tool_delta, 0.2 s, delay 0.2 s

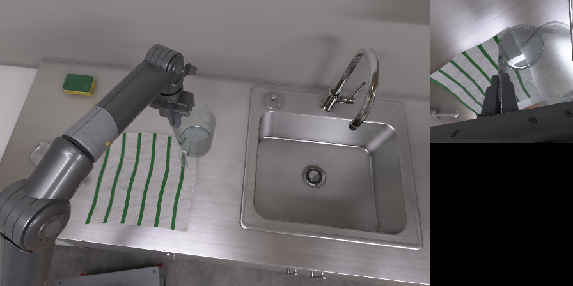R -106 825 434, 2 99 -15, 95 -6 -32, 5. Camera 995, 1 91 41, 100 -1 0

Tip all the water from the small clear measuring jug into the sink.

R472602509496500483495
